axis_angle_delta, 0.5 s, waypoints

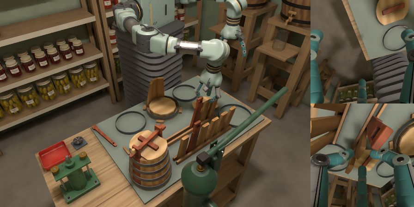R 618 -248 196, -7 2 -100, -98 19 7, 34, tips 0 -26 146, 21 13 146, -22 12 146. L 544 27 276, 0 0 -100, 0 -100 0, 142, tips 0 82 147, 71 -41 147, -71 -41 147. Base. Camera 1027 -977 856, -54 53 -65, 72 69 -4

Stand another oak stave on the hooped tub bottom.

right position: -0.4 0.1 -4.3; gripper: 3.0; thumb: 0.0 0.3 0.0; index: -0.3 -0.2 0.0; middle: 0.3 -0.2 0.0
left position: 0.0 0.0 0.0; rotation: -0.40 -0.88 0.25 0.1
base: 0.0 0.0 0.0
